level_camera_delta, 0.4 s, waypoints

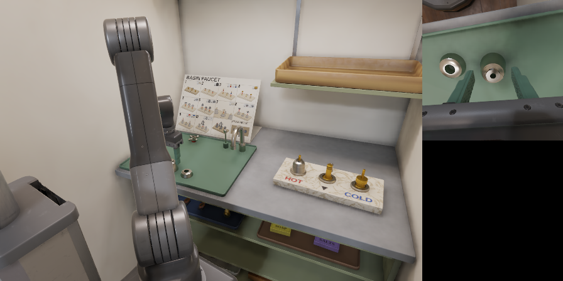R -192 554 900, 0 100 0, -86 0 51, 58. Camera 609, -3 47 88, 100 6 0

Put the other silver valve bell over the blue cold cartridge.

R500536500500500500500
